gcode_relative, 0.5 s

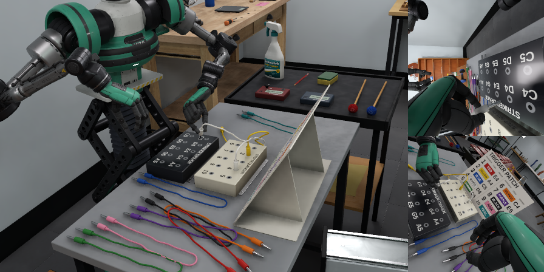R 368 -298 1043, -1 0 -100, 74 67 0, 18, tips 15 30 124, 21 63 125, 4 63 125, -12 64 122, -27 66 109. L 383 -28 915, 59 -35 -72, 51 86 -1, 2, tips 15 -34 125, 16 -57 125, 6 -45 63, -10 -43 56, -22 -42 51. Base. Camera 1230 -990 1550, -58 67 -46, 78 63 -7

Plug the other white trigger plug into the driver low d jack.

T2 G91 G1 X-4.4 Y1.9 Z-2.4 A-2.7 B-3.6 C0.1 S0.0
